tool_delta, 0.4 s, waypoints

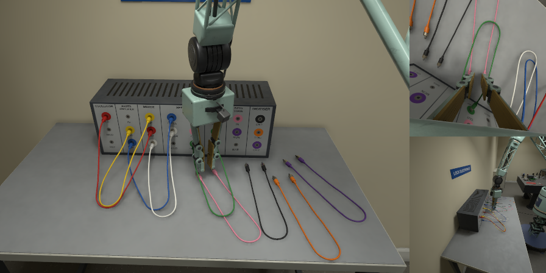R 5 561 714, -2 100 4, -90 0 -43, 22. Base. Camera 619, 0 55 84, 100 0 0

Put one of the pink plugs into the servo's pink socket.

R502523512500499499500 B500500499
